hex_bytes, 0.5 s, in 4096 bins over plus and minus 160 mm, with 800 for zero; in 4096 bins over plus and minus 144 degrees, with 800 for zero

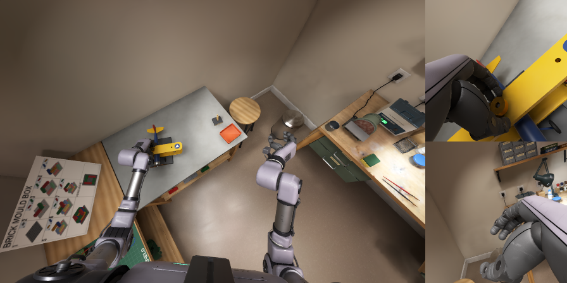R 288 572 246, 0 56 83, 97 -20 14, 46, tips 15 16 124, 23 77 126, 5 78 125, -14 78 122, -34 78 109. L -370 823 268, -1 100 -1, 3 -1 -100, 35, tips 15 -22 124, 23 -71 125, 5 -72 125, -11 -40 66, -27 -38 59. Base. Camera 984, 0 93 36, 100 0 0

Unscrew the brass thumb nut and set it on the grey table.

8008008008008008008458008008008008008008008008008008008008008008007ED8148068007FFB72A2C800800800800800800800800800800800800800800800800800800
